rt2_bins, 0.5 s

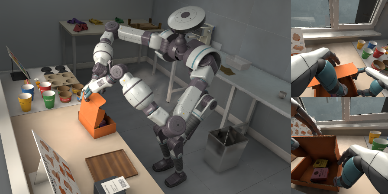R 721 -129 850, -3 57 -82, 100 -4 -6, 48, tips 21 24 153, 30 92 155, 6 92 154. L 747 -23 981, -10 -51 -85, -98 -8 16, 85, tips 22 -5 153, 30 -111 154, 6 -111 154. Base. Camera 1297 1310 1784, -50 -72 -48, -85 52 11

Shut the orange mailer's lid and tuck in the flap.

0 127 133 112 128 128 126 153 128 128 128 128 128 128 128 128 128 115 127 117 137 122 125 73 128 128 128 128 128 128 128 128 129 128 128 128
